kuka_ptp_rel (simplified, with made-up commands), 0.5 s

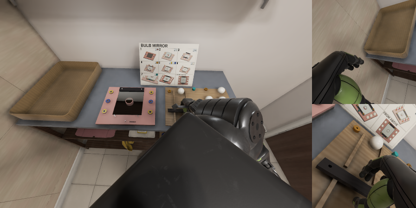R joints -45 13 32 138 9 -70 39, 204 -429 30, 1 0 -100, 68 -73 0, 42, tips 15 18 125, 24 75 126, 6 75 125, -10 41 66, -21 39 59. L joints 114 62 -73 111 86 -97 48, 440 274 450, 0 0 -100, -100 0 0, 96, tips 15 12 123, 21 -106 124, 4 -106 125, -13 -107 122, -28 -104 102. Torso joints 460. Base. Head -44 55. Camera 72 -50 618, 41 -40 -82, -69 -72 0

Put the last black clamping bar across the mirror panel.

R: PTP_REL {A1 -1.99, A2 0.39, A3 1.81, A4 -0.65, A5 2.11, A6 1.64, A7 -0.86}
